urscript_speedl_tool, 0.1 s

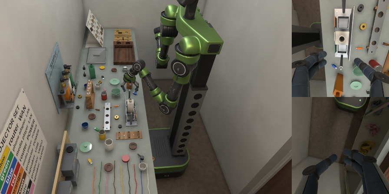R 245 1141 1886, 0 100 0, -89 0 -45, 15, tips 0 -16 146, 12 15 147, -12 15 147. L -45 1082 1196, 6 100 1, -100 6 -4, 68, tips 0 43 146, 12 -42 147, -12 -42 146. Base. Camera 1288, 5 69 72, 100 -7 0

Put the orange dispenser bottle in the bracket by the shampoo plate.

speedl(in_tool([0.000, 0.000, 0.000, 0.00, 0.00, 0.00]), a=5) # right
rq_move(225) # right
set_thumb([0.000, 0.000, 0.000]) # right
set_index([0.000, 0.000, 0.000]) # right
set_middle([0.000, 0.000, 0.000]) # right
speedl(in_tool([-0.259, 0.009, -0.036, -0.03, 0.05, 0.23]), a=5) # left
rq_move(115) # left
set_thumb([0.000, 0.000, 0.000]) # left
set_index([0.000, 0.000, 0.000]) # left
set_middle([0.000, 0.000, 0.000]) # left
set_base([0.000, 0.000, 0.00])
